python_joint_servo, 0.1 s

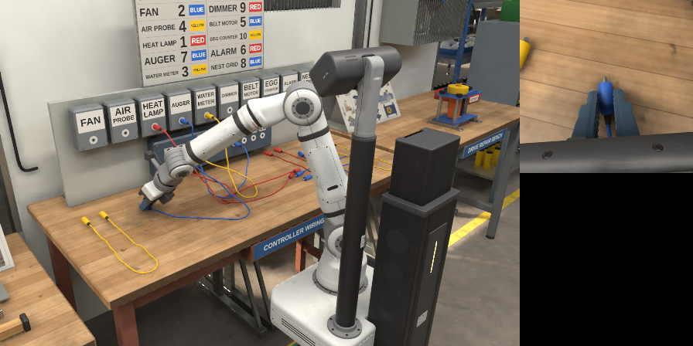R joints -45 14 109 -44 26 62, 527 370 16, 62 19 -76, 29 -96 0, 15. Torso joints 213. Base. Camera -616 932 661, 68 -61 -40, -67 -75 1
arm.servo_j([-0.784, 0.252, 1.909, -0.761, 0.456, 1.091])
arm.gripper.move(0.015)
torso.move(0.213)
base.move(0.000, 0.000, 0.000)

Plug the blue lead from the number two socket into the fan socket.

arm.servo_j([-0.789, 0.236, 1.916, -0.750, 0.464, 1.082])
arm.gripper.move(0.000)
